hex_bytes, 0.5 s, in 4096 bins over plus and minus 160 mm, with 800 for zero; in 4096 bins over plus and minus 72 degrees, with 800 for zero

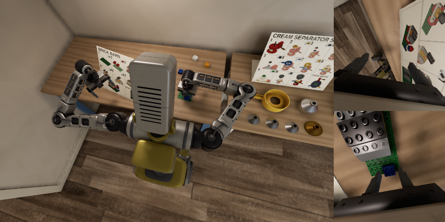R 49 866 475, 1 100 1, 92 0 -38, 46. L -466 755 486, 0 100 0, 73 0 69, 110. Base. Camera 907, -9 92 39, 100 10 0

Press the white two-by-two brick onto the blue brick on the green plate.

988A503EA81485F6B7960800800800800800800000800800800
